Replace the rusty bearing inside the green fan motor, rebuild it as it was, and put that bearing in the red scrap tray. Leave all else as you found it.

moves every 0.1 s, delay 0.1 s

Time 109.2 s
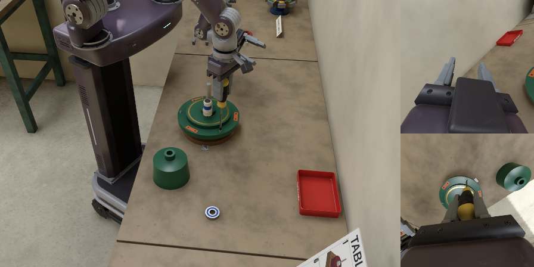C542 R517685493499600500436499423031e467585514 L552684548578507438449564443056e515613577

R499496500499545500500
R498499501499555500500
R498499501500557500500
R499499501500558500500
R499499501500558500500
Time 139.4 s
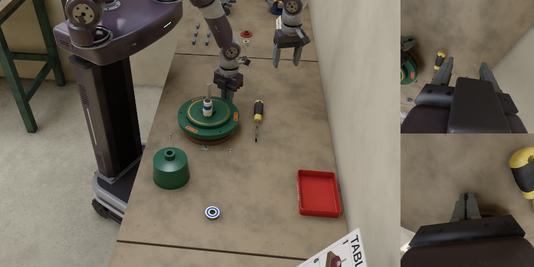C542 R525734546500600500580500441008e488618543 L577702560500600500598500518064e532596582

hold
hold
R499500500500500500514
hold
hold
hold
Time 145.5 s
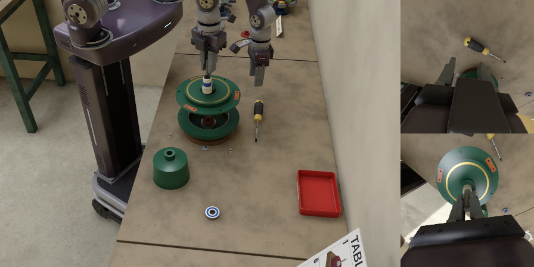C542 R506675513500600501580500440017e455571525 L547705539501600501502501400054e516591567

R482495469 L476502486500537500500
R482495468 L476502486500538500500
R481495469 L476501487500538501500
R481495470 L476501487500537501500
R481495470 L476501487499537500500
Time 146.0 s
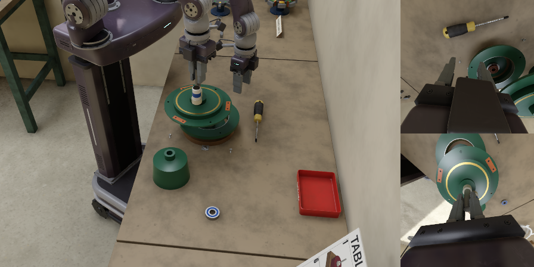C542 R497675495501600500580500440017e450571518 L534706531500600501436501423054e509591561

R482495469 L476502487499537500500
R482495469 L476502487500537501500
R482495469 L477502486500537501500
R482495470 L477501487499537500500
R482495470 L476501487499538500500
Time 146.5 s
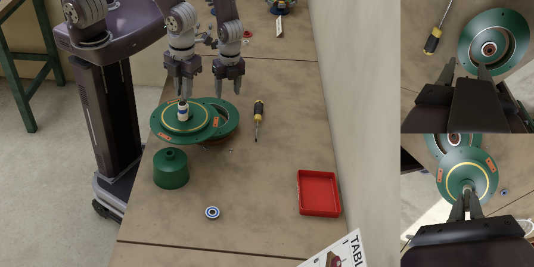C542 R487676477500600500580500440017e447572509 L522708523500600501401500484054e501592555

R484495473 L477501487500537501500
R486494476 L478502488500537501500
R492494486 L481505490499533500500
L484509492499527500500
L490515496500515500500
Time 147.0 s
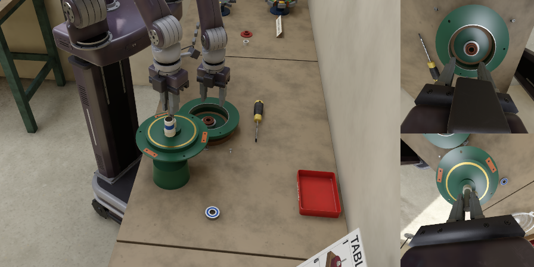C542 R481677465500600500580500440017e445573504 L510711515500600500413500549054e494595550

L496519500500505500500
L499513502
hold
L500499502499499500500
hold
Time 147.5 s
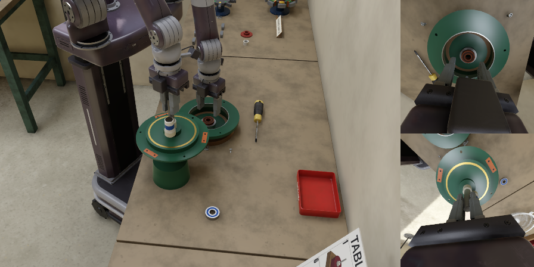C542 R481677465500600500580500440017e445573504 L508717514500600501417500556054e494600548

hold
hold
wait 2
R500492503
L499498503
hold
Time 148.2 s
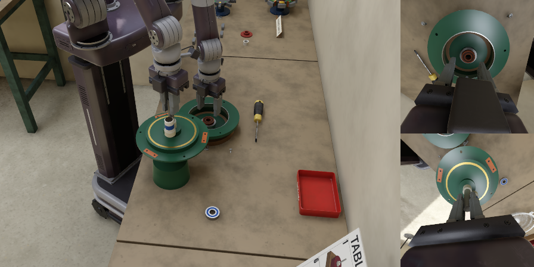C542 R481676465500600500580500440017e445573504 L508717514500600500417500556054e495600548

R500493503
hold
hold
L500510503
L500520504
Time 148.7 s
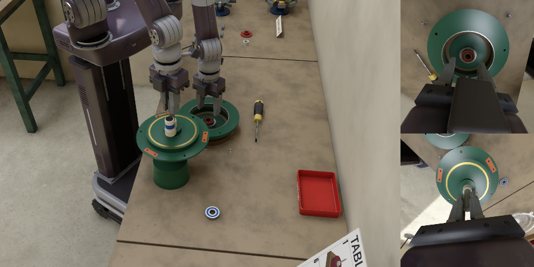C542 R481676465500600500580500440017e445573504 L508717514500600500417500556054e495601547

Re499500501 L500521504e505516490
L500517503
L499516503
L499513502
L499507502
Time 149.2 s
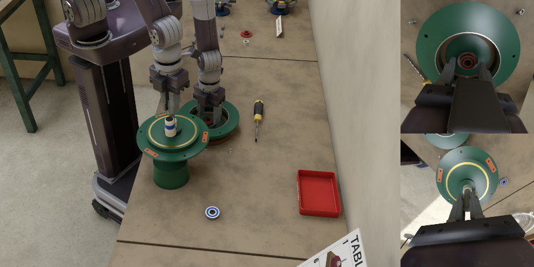C542 R481676465500600500580500440017e445574504 L508728515500600501417500556054e496609544

L500502501499500500460
L500499502500500500460
L500498502500500500460
L500499502500500500490
L500499502500500500490
L500499502500500500490
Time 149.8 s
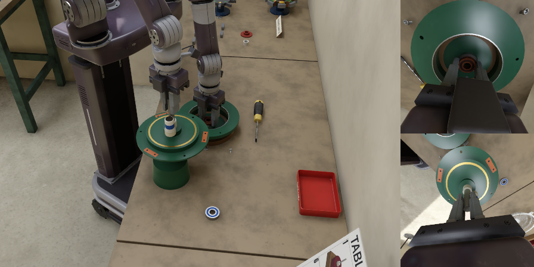C542 R481676465500600500580500440017e445574504 L508730515500600501417500556039e497609543

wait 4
L500498502501500501500
L500496502501500502500
L500496502499500499500
L500495502497500496500
L500495502499500499500
L500495502502500503500
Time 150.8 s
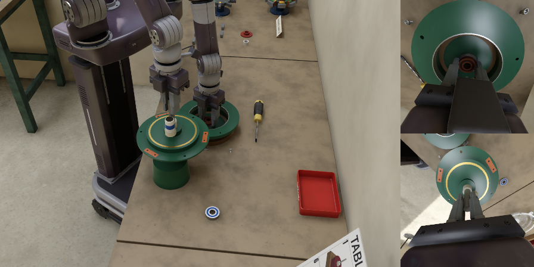C542 R481676465500600500580500440017e445573504 L508729515502600499417502556039e496609544

L500496501501500501500
L500496501498500497500
L500496502499500498500
L500496502502500503500
L500498502500500501500
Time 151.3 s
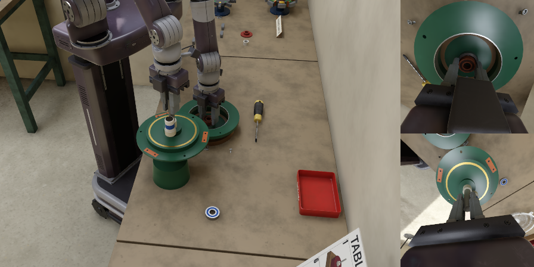C542 R481676465500600500580500440017e445573504 L509728515500600501417500556039e497608544

L499498501497500497500
L498497502498500498500
L498496502501500501500
L500495502
L500492502
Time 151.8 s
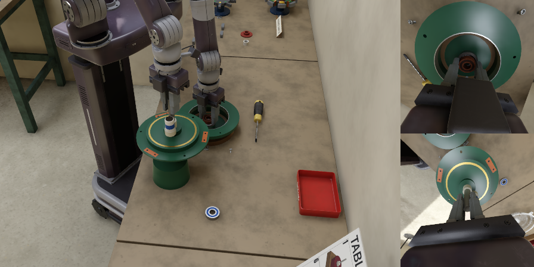C542 R481676465500600500580500440017e445574504 L508727515501600500417500556039e496607544

L500482502
L500473503
L506473510500499500500
L515479520500498500500
L524487530500497500500
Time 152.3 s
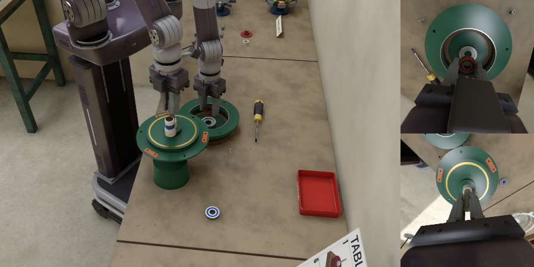C542 R481676465500600500580500440017e445574504 L511717518500600500416500555039e497597550

L531495537500496500500
L534499540501495500500
L533499540501496500500
L532498540500496500500
L533499540500495499500
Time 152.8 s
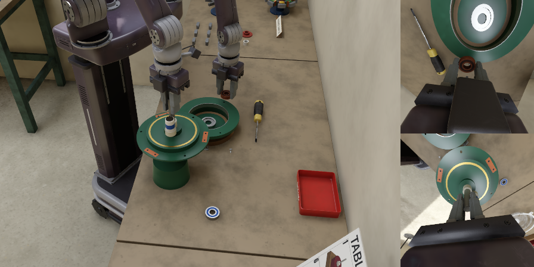C542 R481676465500600500580500440017e445574504 L527714537499600500413500549039e511593561

L533499541501495499500
L533499540500496499500
L534499540500496500500
L534499540501495500500
L533499540501495499500
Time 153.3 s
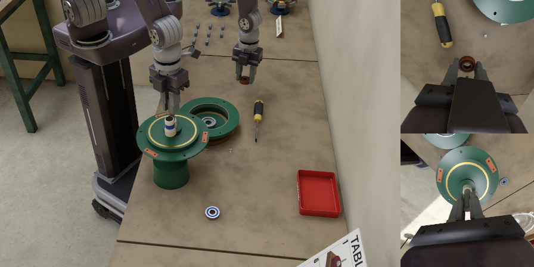C542 R481676465500600500580500440017e445574504 L545714558499600500409499541039e524593576

L534499541500496499500
L534499541500496499500
L534499539500495499500
L534500540501495499500
L533500540501496499500
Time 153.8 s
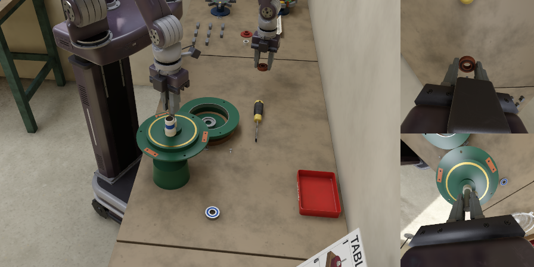C542 R481676466500600500580500440017e445574504 L564714579500600500406500533039e534595592

R499493501 L534499540500496499500
L534499540500495500500
L534499540501495500500
L531499537501496499500
L519499523
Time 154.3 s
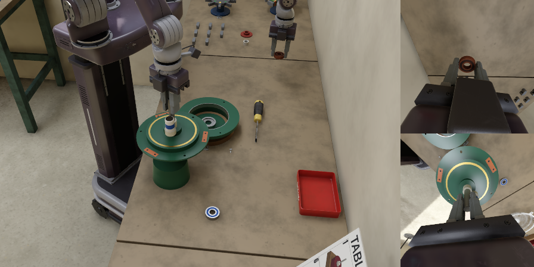C542 R481676466500600500580500440017e445574504 L582714601499600500403499525039e541601606

hold
hold
hold
L499499501
hold
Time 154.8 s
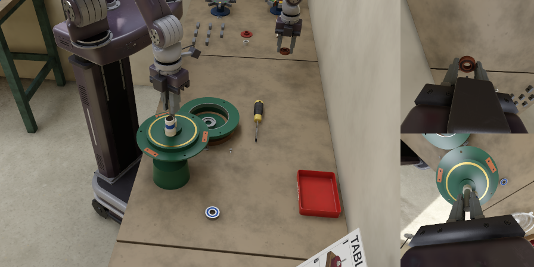C542 R481676465500600500580500440017e445574504 L585714604500600501403500524039e542602607

B502496500
B507488500
B512479500
B516472501
B520465501
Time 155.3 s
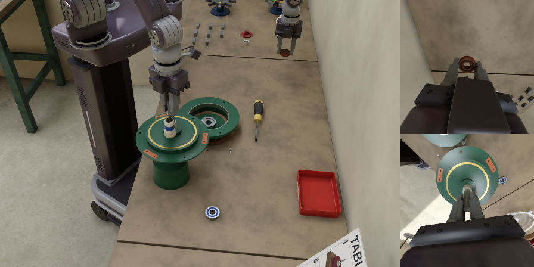C542 R481676459500600500580500440017e444574494 L584715598500600500403500524039e541602598

B525458500
B528452500
B530448501
B532444501
B534442501
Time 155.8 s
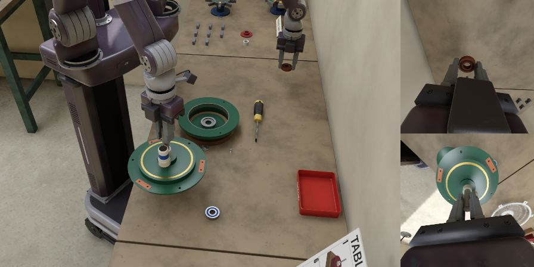C542 R478676430500600500580500440017e441574464 L581715569500600501403500524039e538602568

B534441501
B533442501
B533442501
B532445501
B530449500
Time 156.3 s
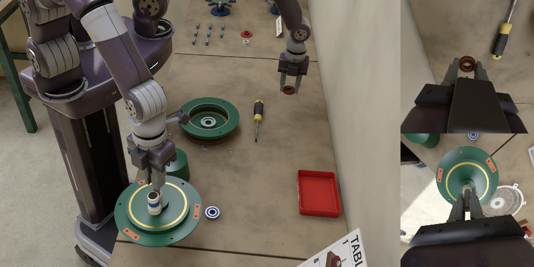C542 R475676393500600500580500441017e438573428 L578714533500600501403500523039e534602532

B527453500
B523460501
L499499503499500500500 B519466501
B514475500
B510482500
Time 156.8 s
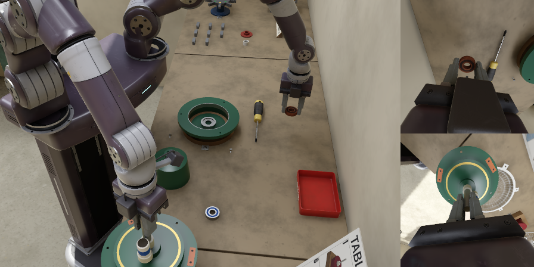C542 R473677367500600500580500441017e436573405 L575714507500600501403500523039e532602509

B506491500
B502497496
B499500483
B497499466
B497498451
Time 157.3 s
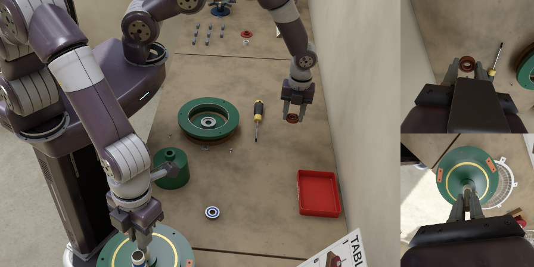C542 R469676362501600500578499438017e431573401 L576715498500600500404500526039e533602500

B497497441
B496497437
L499499501 B496497437
B497498444
B498498458
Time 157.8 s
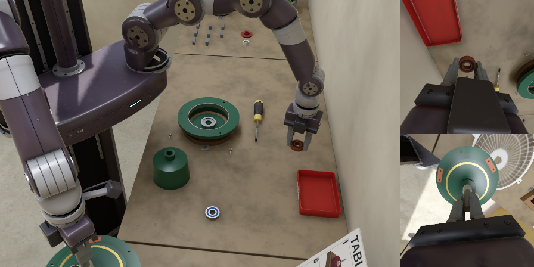C542 R438676354500600500563500422017e411573401 L572714463500600501412500547039e532602475

B498499473
hold
hold
hold
hold
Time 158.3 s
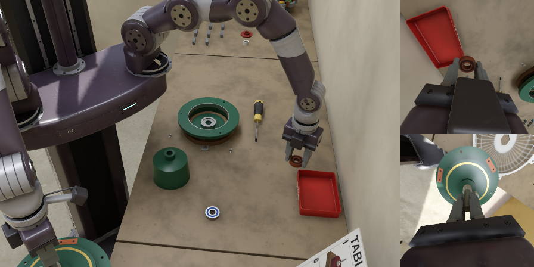C542 R429676353501600500557500418017e406574402 L570714453500600500415500553039e531602470

hold
L509505498
L519513494
L524517492
L525517492
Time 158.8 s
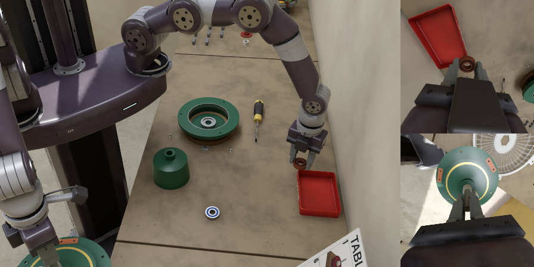C542 R429676353500600500557500418017e406574402 L576718452499600501415499553039e534610468

L521518494
L517519495
L510519497
L504518499
L501514501
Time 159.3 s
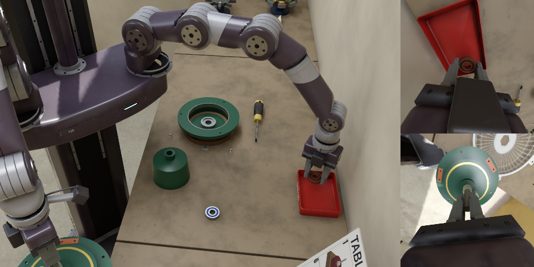C542 R429676354500600500557500418017e406573402 L585729449500600500415499553039e537626467

L500511501
L500508501
L499506501
hold
L499500501500500500511
